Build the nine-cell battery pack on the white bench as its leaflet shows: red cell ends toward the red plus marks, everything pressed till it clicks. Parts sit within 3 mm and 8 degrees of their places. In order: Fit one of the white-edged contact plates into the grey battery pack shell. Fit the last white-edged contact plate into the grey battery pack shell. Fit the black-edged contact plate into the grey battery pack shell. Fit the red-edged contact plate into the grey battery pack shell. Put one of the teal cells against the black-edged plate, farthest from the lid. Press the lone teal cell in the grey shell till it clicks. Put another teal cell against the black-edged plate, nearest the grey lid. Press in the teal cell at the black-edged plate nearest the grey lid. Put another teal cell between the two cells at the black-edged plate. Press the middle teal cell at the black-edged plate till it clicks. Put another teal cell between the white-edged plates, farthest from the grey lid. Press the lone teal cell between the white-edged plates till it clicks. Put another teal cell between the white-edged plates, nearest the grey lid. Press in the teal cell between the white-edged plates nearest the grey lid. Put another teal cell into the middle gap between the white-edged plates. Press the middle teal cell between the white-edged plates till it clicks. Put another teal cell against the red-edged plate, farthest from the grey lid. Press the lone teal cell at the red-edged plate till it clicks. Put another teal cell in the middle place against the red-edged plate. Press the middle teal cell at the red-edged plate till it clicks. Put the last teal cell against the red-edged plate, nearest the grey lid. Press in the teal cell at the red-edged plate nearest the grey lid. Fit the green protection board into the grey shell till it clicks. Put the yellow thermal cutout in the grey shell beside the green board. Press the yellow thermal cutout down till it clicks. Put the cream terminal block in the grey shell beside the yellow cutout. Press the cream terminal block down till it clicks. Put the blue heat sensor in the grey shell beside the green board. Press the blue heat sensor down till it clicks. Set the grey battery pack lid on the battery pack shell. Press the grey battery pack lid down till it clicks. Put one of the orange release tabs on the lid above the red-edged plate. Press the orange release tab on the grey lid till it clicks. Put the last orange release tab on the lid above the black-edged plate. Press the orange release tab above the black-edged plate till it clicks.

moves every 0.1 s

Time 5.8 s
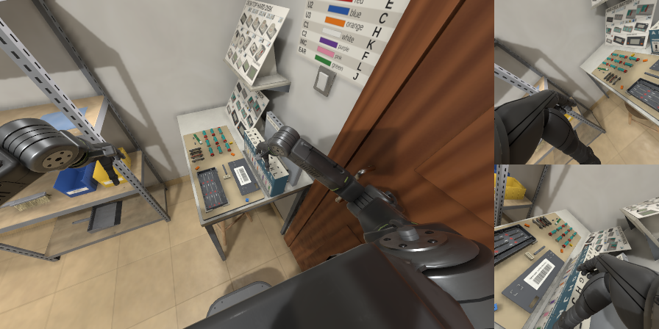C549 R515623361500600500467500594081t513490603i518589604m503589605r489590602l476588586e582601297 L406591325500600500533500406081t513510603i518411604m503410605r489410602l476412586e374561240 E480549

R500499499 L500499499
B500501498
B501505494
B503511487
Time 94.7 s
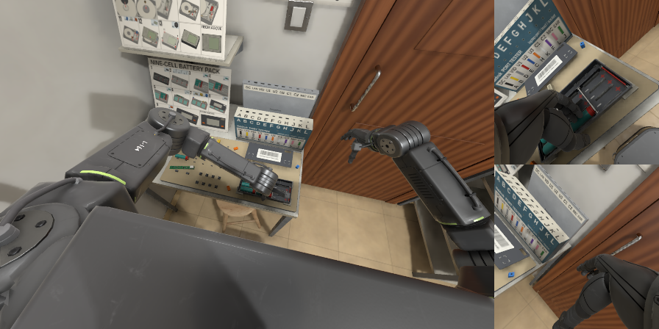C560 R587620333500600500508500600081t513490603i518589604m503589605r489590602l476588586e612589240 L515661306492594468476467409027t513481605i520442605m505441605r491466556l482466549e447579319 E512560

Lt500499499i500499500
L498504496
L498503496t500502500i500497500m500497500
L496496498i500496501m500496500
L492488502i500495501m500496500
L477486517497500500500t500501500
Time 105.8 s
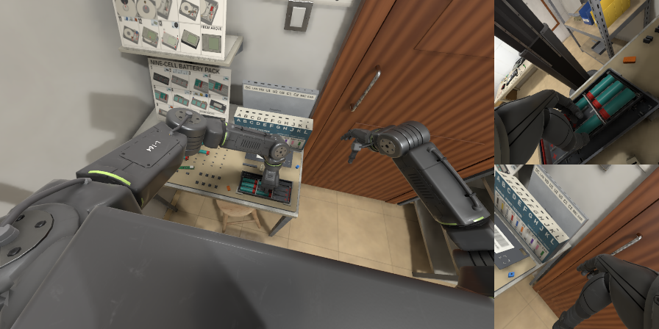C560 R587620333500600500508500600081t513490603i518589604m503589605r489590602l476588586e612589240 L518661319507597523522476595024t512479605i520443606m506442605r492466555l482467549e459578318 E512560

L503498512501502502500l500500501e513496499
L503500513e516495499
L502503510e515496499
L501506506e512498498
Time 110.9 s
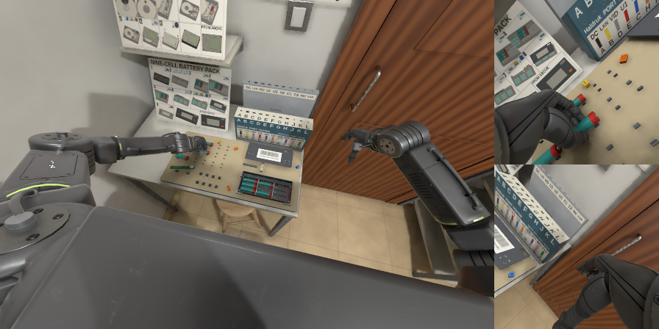C560 R587620333500600500508500600081t513490603i518589604m503589605r489590602l476588586e612589240 L445666365500600500475500403015t513476605i521449606m506449606r492466556l482467550e397576300 E512560

Lt501488496i499505497m499504497r500500497l501500498
Lt501486496i499506498m499505498
hold
L500500499t501488497r500500498l500500498
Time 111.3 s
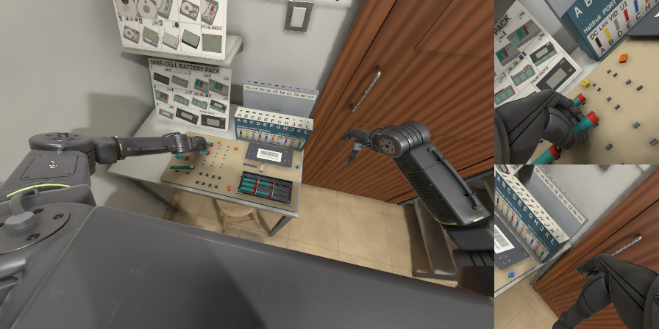C560 R587620333500600500508500600081t513490603i518589604m503589605r489590602l476588586e612589241 L445666365500600500475500403014t513475604i520449605m505449605r492466553l482467548e397577300 E512560

L500494499r500500498
L500485498e496489502
L510476492499500500500i498507498r500500498l501499498
L527470480
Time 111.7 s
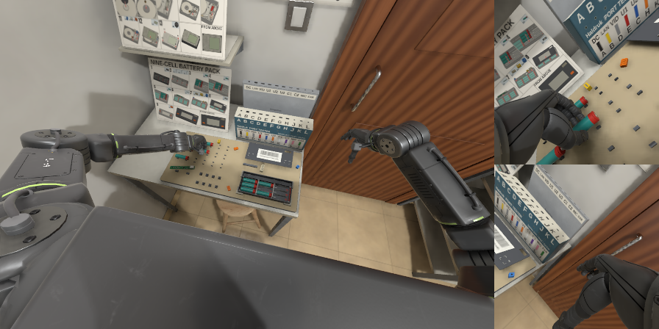C560 R587620333500600500508500600081t513490603i518589604m503589605r489590602l476588586e613589240 L446662364500600500475500403014t513475604i520449606m505449605r492466550l483466545e396574299 E512560

L548474467498500501500
L564483456497500501500r500499498l500500498
L574491450496500501500e523515514
L579496446496500501500e532521518
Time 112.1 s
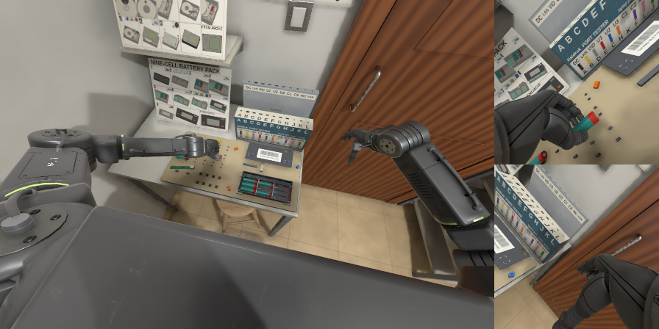C560 R587620333500600500508500600081t513490603i518589604m503589605r489590602l476588586e613589240 L465657351499600497475497403014t513475604i519449606m505449605r492466548l482466543e398575301 E512560

L581498445496500501500e540524520
L581499444496500501500r499499499l500499500e548529519
L581499444496500501500e555531517
L581499444496501500500e562531515
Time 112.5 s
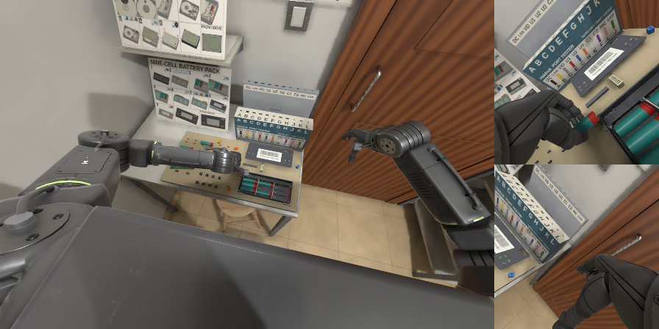C560 R587620333500600500508500600081t513490603i518589604m503589605r489590602l476588586e612589240 L490657334498600493475493403014t513475604i519449606m505449605r491465548l482465543e411583307 E512560

L579499446496501500500e566530511
L575499448496501500500e568527507
L563501456e562518506
L546506467498500500500e551508506
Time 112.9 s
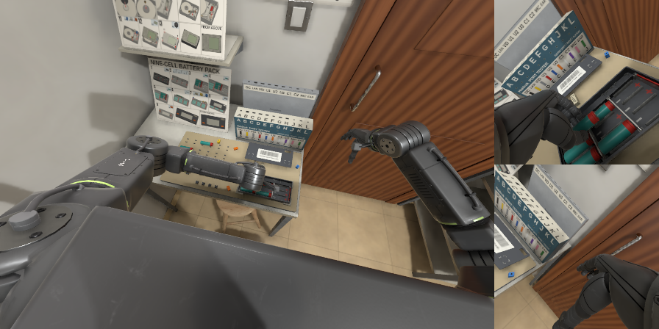C560 R587620333500600500508500600081t513490603i518589604m503589605r489590602l476588586e612589240 L512657318497599489475489404014t513475604i519449606m505449605r491465547l482465543e431592309 E512560

L527508480e535501506
L513506490499500500500
hold
hold
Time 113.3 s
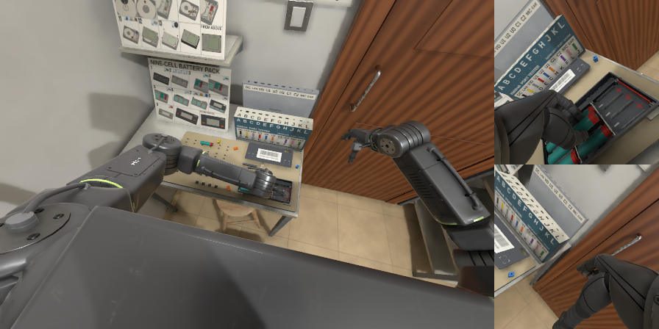C560 R587620333500600500508500600081t513490603i518589604m503589605r489590602l476588586e612589240 L517659315497599488475488404014t513475604i519449606m505449605r491465547l482465543e440592311 E512560

hold
hold
L499504500
L499507502500501501500
L499509502
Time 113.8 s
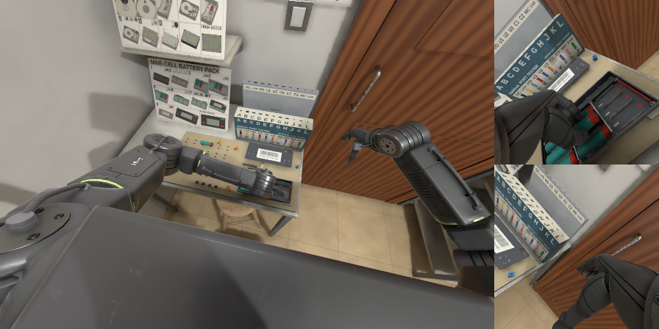C560 R587620333500600500508500600081t513490603i518589604m503589605r489590602l476588586e612589240 L517661315496599488474488404014t513475604i519449606m505449605r491465547l482465543e440592311 E512560

L499508501
hold
L499502499501500500500
hold
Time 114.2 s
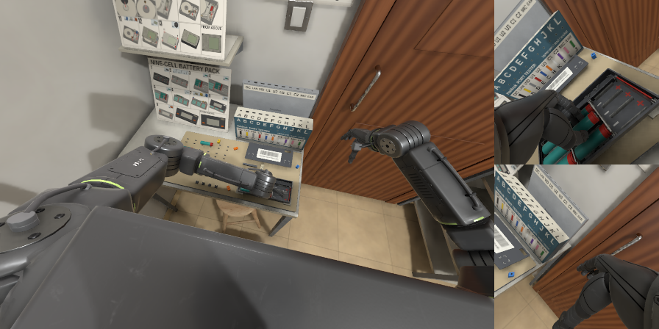C560 R587620333500600500508500600081t513490603i518589604m503589605r489590602l476588586e612589240 L517662315496599488474488404014t513475604i519449606m505449605r491465547l482465543e441593310 E512560

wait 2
L500499500
L501498499
L501499499
hold
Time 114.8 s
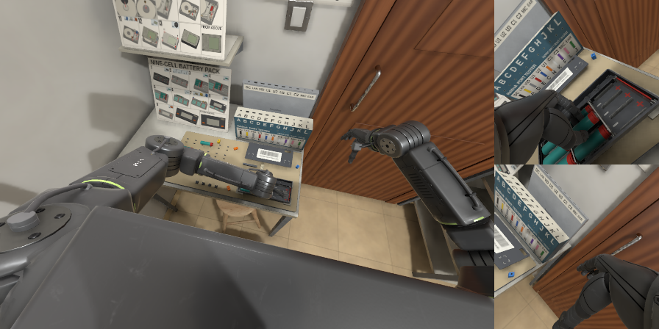C560 R587620333500600500508500600081t513490603i518589604m503589605r489590602l476588586e612589240 L518662315496599489474488404014t513475604i519449606m505449605r491465547l482465543e441593310 E512560

hold
hold
L499501500t500491497i500505498m500504498r500499499
Lt500497499i500502499m500501499r500499500
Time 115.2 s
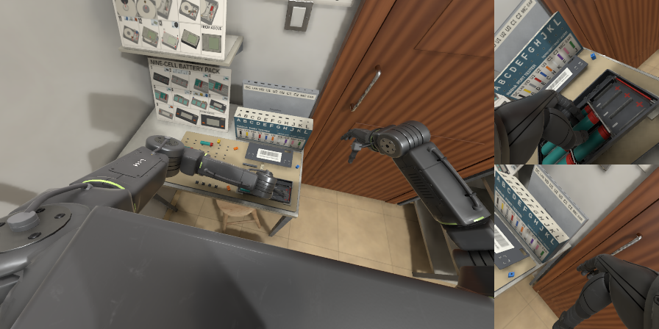C560 R587620333500600500508500600081t513490603i518589604m503589605r489590602l476588586e612589240 L518662315496599489474488404014t512476604i520449605m505449605r491464547l482465543e441593310 E512560

Lt500501500i500499500m500499500r500501500
L499501499t500501500i499498500m500498500r500501500
Lt500501500i500497501m500497501
L499499499t500501500i500496501m500496501
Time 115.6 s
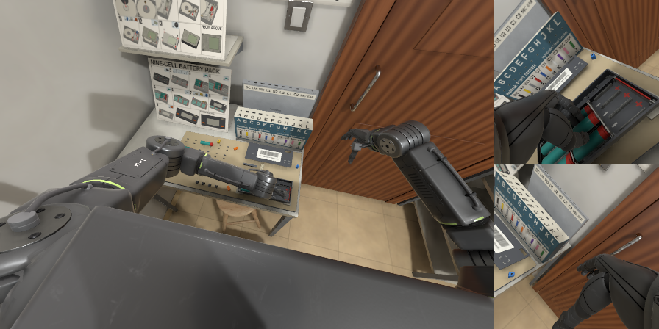C560 R587620333500600500508500600081t513490603i518589604m503589605r489590602l476588586e612589241 L518662315496599489474488404017t512478605i519449605m505449605r491465547l482465543e441594310 E512560

L499496500t500502500i500495501m500495501
L499494500t500501500i500494500m500495501
L499494500m500495501
Li500496500m500498500
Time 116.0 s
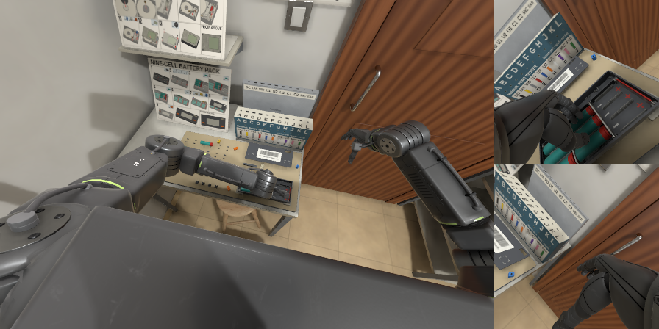C560 R587620333500600500508500600081t513490603i518589604m503589605r489590602l476588586e612589240 L518661315496599489474488404024t512479605i519443606m505443606r491465547l482465543e441593310 E512560

Lt501499500i500498500r500500501l500500501
Li501500500r500500503l501502503
Lr500501503l500502504
Li500501500r500501505
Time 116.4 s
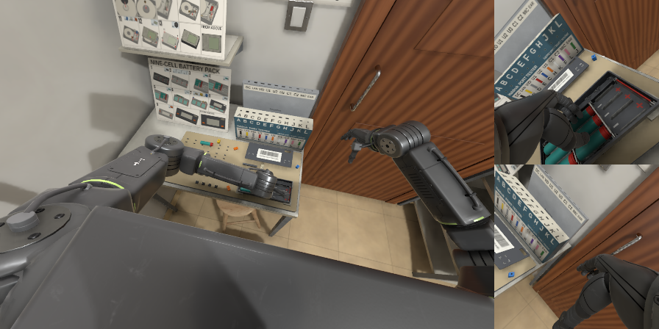C560 R587620333500600500508500600081t513490603i518589604m503589605r489590602l476588586e612589240 L518661315496599489474488404023t513478605i520442606m505443605r492466551l482467546e441593310 E512560

L499499499i500501500m501500500
L498499495r500500504l500500501e500497502
L496499491r500500502l500500501e500495503
L495500487500499499500l501500501e500495504
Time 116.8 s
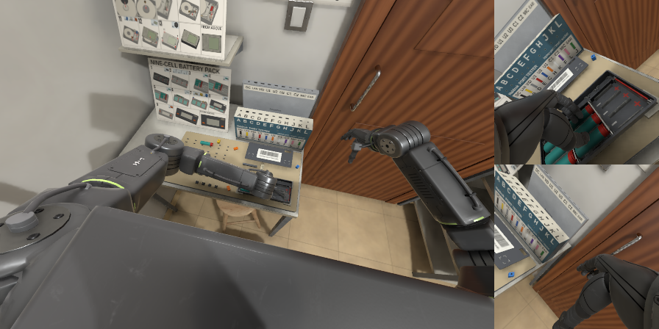C560 R587620333500600500508500600081t513490603i518589604m503589605r489590602l476588586e612589240 L517661314496599489474488404023t513478605i520443606m506443605r492466555l482467548e441593311 E512560

L494502486r500500501l501500501e501496503
L495504489l500500501e501498502
L497506494l500500502
L498506497
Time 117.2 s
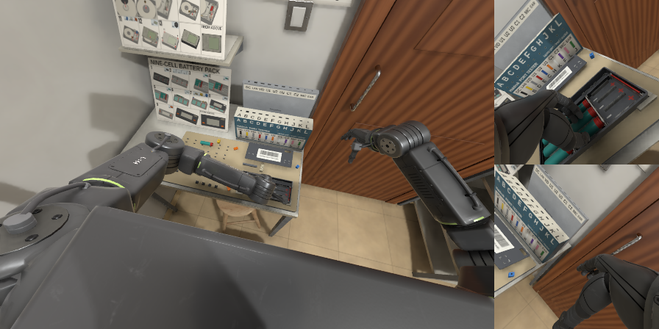C560 R587620333500600500508500600081t513490603i518589604m503589605r489590602l476588586e612589240 L516661311497599489475489404022t513478605i520443605m506443605r492466556l482467550e441592311 E512560

hold
hold
hold
L496495499t500505500i500494500m499494500e499492505
L492486504i500493500m499493500e494486508
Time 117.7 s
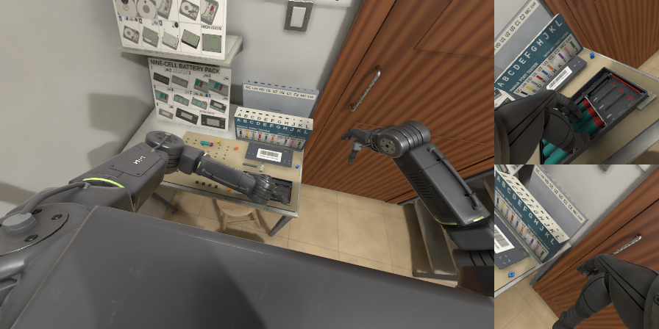C560 R587620333500600500508500600081t513490603i518589604m503589605r489590602l476588586e612589241 L516661311497599489475489404027t513480605i520441605m505440605r492466556l482467550e441591312 E512560

L476483520500500500500i500493500m499494500e477478510
L459484537501500500500i500498500m500499500e458474508
L441491552502500499500i500501500e444470504
L432495562503500499500e438469498
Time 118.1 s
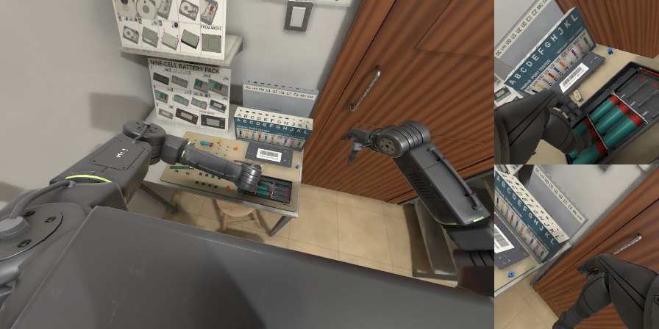C560 R587620333500600500508500600081t513490603i518589604m503589605r489590602l476588586e612589240 L504657323497599490475490404033t513483605i520437605m505438605r492466556l482467550e431584314 E512560

L427497567504500499500e440470493
L426498569504500499500e445470490
L425498569504500499500e452473488
L425498569504500499500e460475488
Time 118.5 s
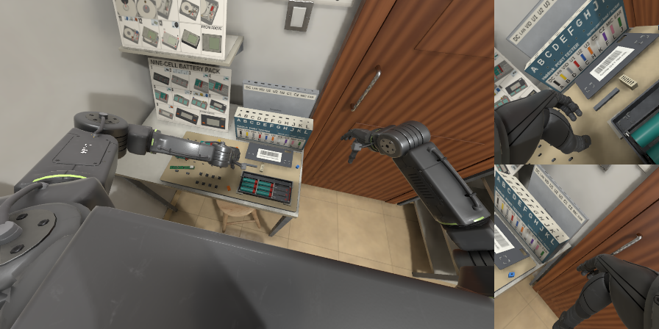C560 R587620333500600500508500600081t513490603i518589604m503589605r489590602l476588586e612589240 L482657345498600494474494404033t513483605i520438605m505438605r492466556l482467550e413575312 E512560

L424498569504500499500e468479489
L425499568504500499500e476482491
L428498566504500499500e485485495
L434498561504499499500e494487500
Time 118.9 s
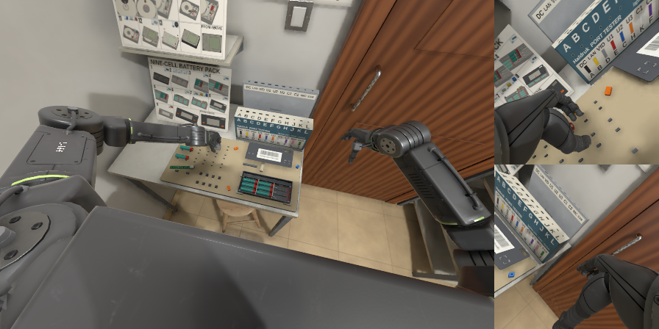C560 R587619333500600500508500600081t513490603i518589604m503589605r489590602l476588586e613589240 L460657366499600497474497403033t513483605i520438605m505438605r492466556l482467550e405568309 E512560

L448503547504499500500e501495502
L464508533
L480508518
L491506507501500500500
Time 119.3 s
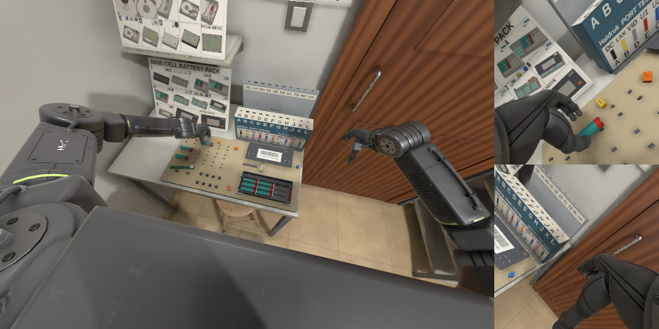C560 R587620333500600500508500600081t513490603i518589604m503589605r489590602l476588586e613589240 L448659377500600500475500403033t513483605i520438605m505438605r492466556l482467550e405567310 E512560

hold
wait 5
L501499499
hold
hold
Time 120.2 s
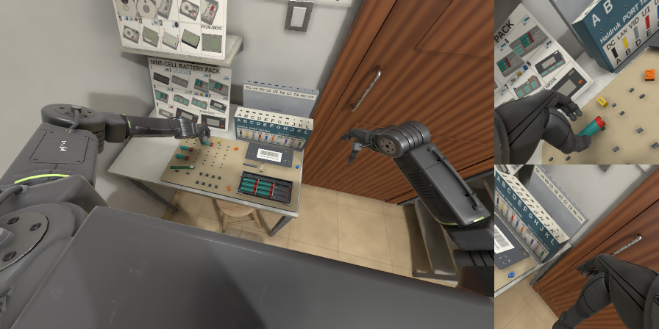C560 R587620333500600500508500600081t513490603i518589604m503589605r489590602l476588586e613589240 L448660378500600500475500403033t513483605i520438605m505438605r492466556l482467550e405568310 E512560

L501510498t500495500i500505500m500504500
L501520498
L501523498t500495500i500505500m500505500
L500518499t500496500i500505500m500504500
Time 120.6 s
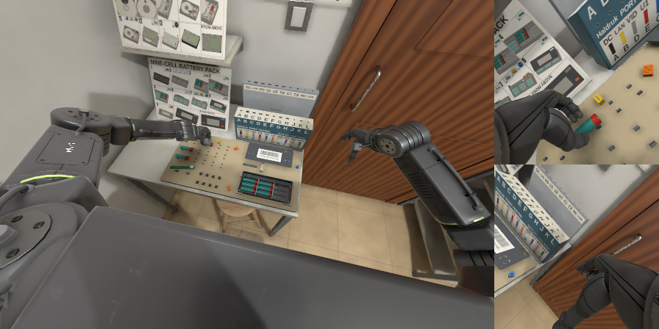C560 R587620333500600500508500600081t513490603i518589604m503589605r489590602l476588586e613589240 L448664377500600500475500403024t513478605i520443605m505442605r492466556l482467550e407571310 E512560

Lt500496500i500505500m500504500
L500504499t500496500i500505500m500504500
Lt500496500i500505500m500504500
Lt500501500i500500499m501504500
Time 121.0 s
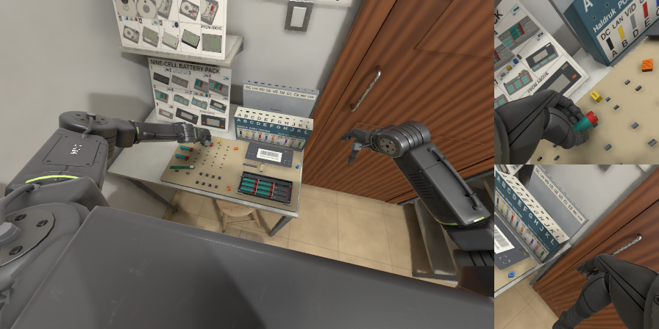C560 R587620333500600500508500600081t513490603i518589604m503589605r489590602l476588586e613589240 L448667378500600500475500403016t513475605i520447606m505447605r492466556l482467550e408573310 E512560

Li500499500m501505500
Lt500494498i499503499m500501499l500500499
Lt501488497i499506499m499502499r500500498l500500498
L500497498t501485496i499508498m499504498l501500498
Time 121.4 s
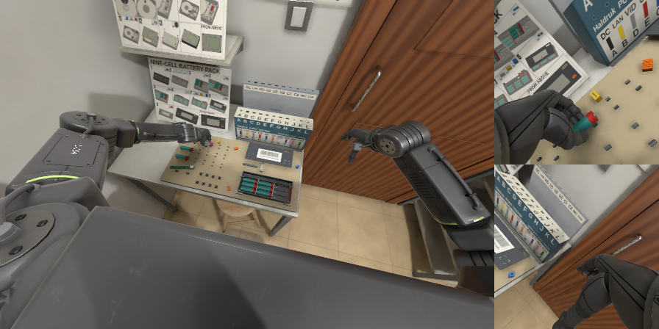C560 R587620333500600500508500600081t513490603i518589604m503589605r489590602l476588586e613589240 L448667378500600500475500403015t513475604i520448605m505448605r492466555l482467549e408573310 E512560

L500489498m500505498r500500497l501500498
L503480496l501500498
L515473487499500500500r500500498
L530470474497500501500r500500498l500500498e493482502
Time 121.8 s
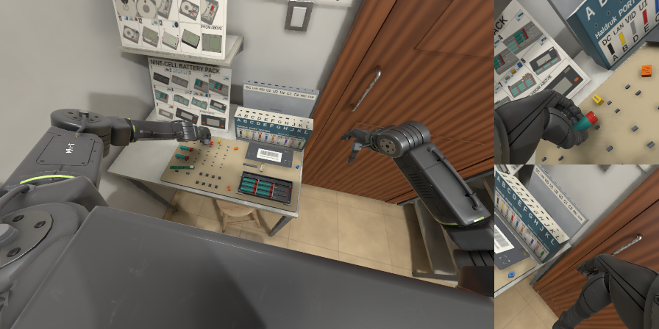C560 R587620333500600500508500600081t513490603i518589604m503589605r489590602l476588586e613589240 L449662376500600500475500403014t513474604i520448605m506448605r492466552l483467547e406570309 E512560

L548477460494500501500
L560486450493500502500r500500498l500500498
L568494444492500502500
L571498441492500502500r500500498l500499498e527510513
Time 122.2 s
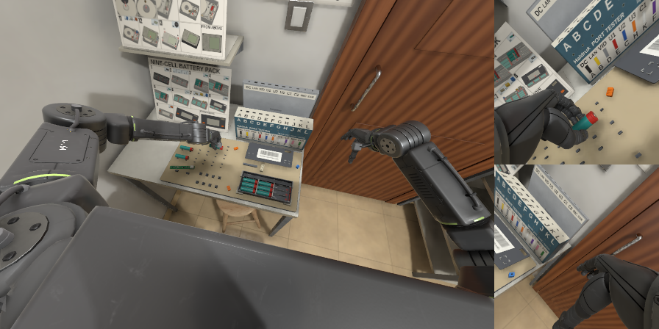C560 R587619333500600500508500600081t513490603i518589604m503589605r489590602l476588586e613589240 L465657363498600494475493403014t513474604i520448605m506448605r492467550l482467545e407568311 E512560

L573499440491500502500e535511516
L572499439491500502500e541514516
L572499439491500502500t502488497r500499499l500499499e547515516
L571499439492501502500e552517514
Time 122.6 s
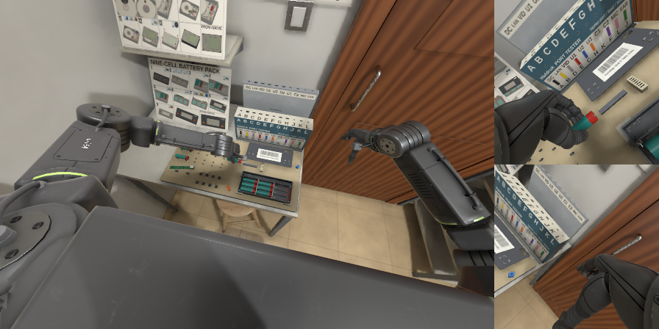C560 R587620333500600500508500600081t513490603i518589604m503589605r489590602l476588586e612589240 L487657344496599485476484404014t513474604i520448605m506448605r492466549l482466543e418572315 E512560

L572499440492501502500e557517512
L571499440492501502500e562519508
L571500439491500502500r500499499e566519504
L571500440491500501500e572511502
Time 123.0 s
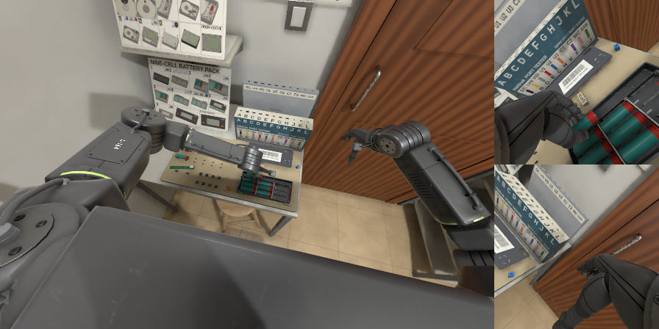C560 R587620333500600500508500600081t513490603i518589604m503589605r489590602l476588586e612589240 L509657325493597476476475406014t513474605i520448606m506448605r492465548l482465543e437578318 E512560

L567499443492500501500e572507499
L560500449493500501500e566507494
L545504460495500501500
L531508473
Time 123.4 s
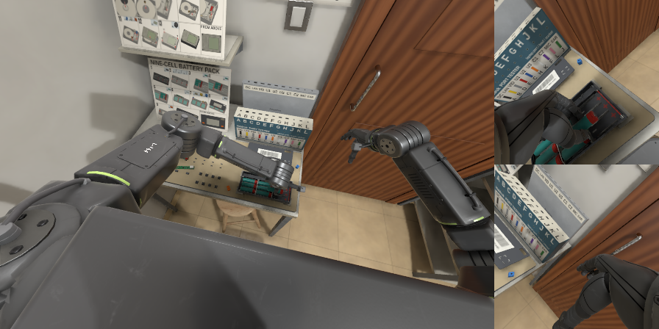C560 R587620333500600500508500600081t513490603i518589604m503589605r489590602l476588586e612589240 L529657309491595469476467408014t513474605i520448606m506448605r492465547l482465543e457581317 E512560

L516507485498500500500
L507504493
hold
hold
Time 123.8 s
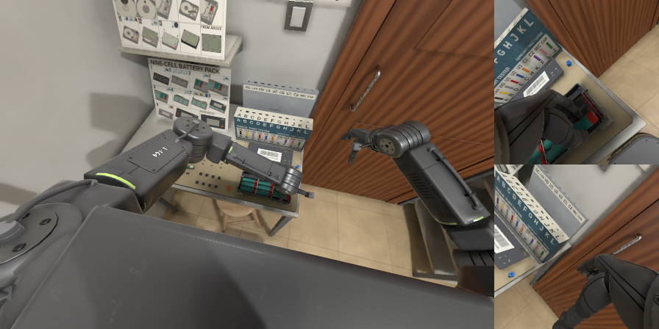C560 R587620333500600500508500600081t513490603i518589604m503589605r489590602l476588586e612589240 L533659305491594467476466409014t513474605i520448606m506448605r492465547l482465543e462583315 E512560

hold
hold
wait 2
L497499500
hold
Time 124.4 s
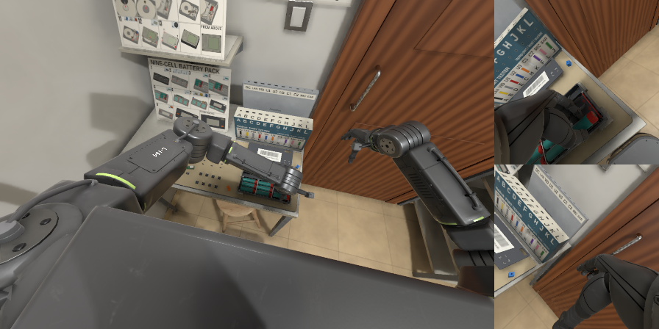C560 R587620333500600500508500600081t513490603i518589604m503589605r489590602l476588586e612589240 L533659305491594467476466409014t513474605i520448606m506448605r492465547l482465543e462583315 E512560

hold
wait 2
L500503501500500501500
L501507502501499502500
L501510501
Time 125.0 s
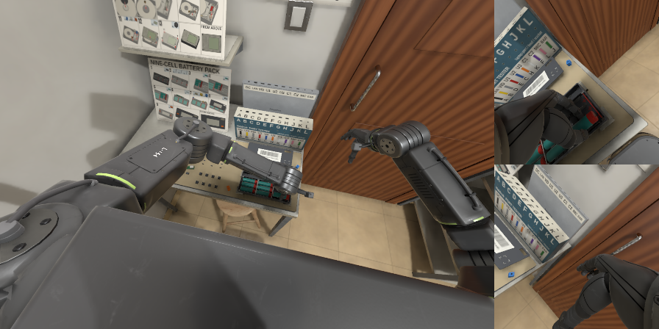C560 R587620333500600500508500600081t513490603i518589604m503589605r489590602l476588586e612589240 L533660305491594467477466409014t513474605i520448606m506448605r492465547l482465543e462583315 E512560

L500509500
L499506500
hold
hold
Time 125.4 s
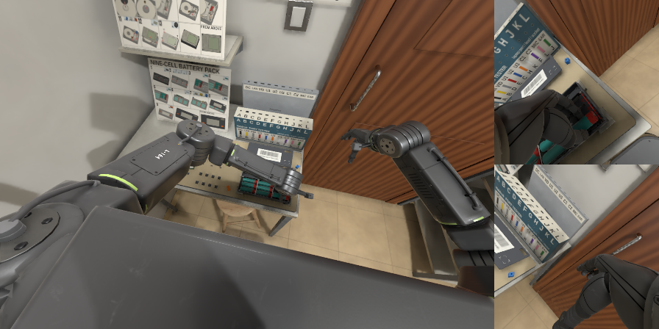C560 R587620333500600500508500600081t513490603i518589604m503589605r489590602l476588586e612589240 L533663306490594468478466409014t513474605i520448606m506448605r492465547l482465543e463585314 E512560

hold
Lt503488496m499506497r499499499
hold
Lt502491497i499506498m499504498r500499500
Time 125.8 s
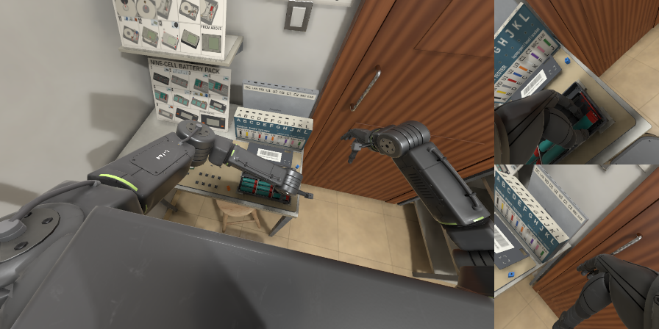C560 R587620333500600500508500600081t513490603i518589604m503589605r489590602l476588586e612589240 L533663306490594468478466409014t514474605i520448606m505448605r491464547l482465543e463585314 E512560

L499500499t500497500i500502500m500501500r501500500
L499501499t499500500i500499500m501499501r501501500
Lt499501500i500499500m501498501r500501500
Lt499501500i500498500m500497500
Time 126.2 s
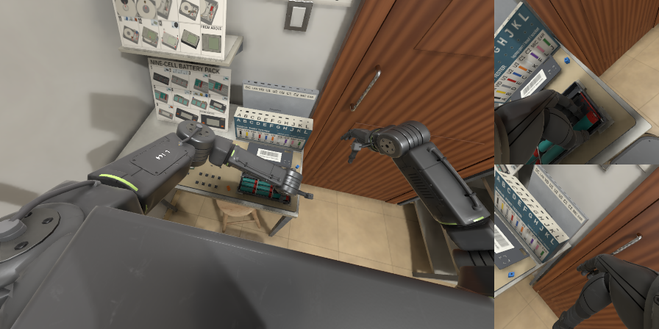C560 R587620333500600500508500600081t513490603i518589604m503589605r489590602l476588586e612589240 L533663306490594468478466409017t513476605i520447606m506447605r492465547l482465543e463585314 E512560

Lt500502500i500498500m500497500
L499498500t500505500i500494500m500493500r500500501l500500501
L499495500t500504500r500500503
L499491500m500497500r500501506l500502504
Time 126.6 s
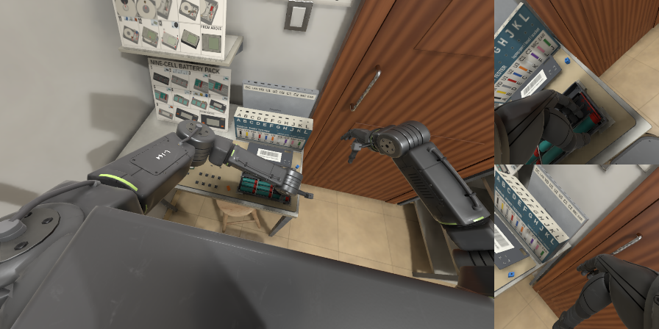C560 R587620333500600500508500600081t513490603i518589604m503589605r489590602l476588586e612589240 L533662306490594468478466409027t513480605i520441606m505440605r492465549l482465544e463585314 E512560

L499492499l500501503
Ll501501505
Lr500500502
Ll501501502
Lr500500502l500500501
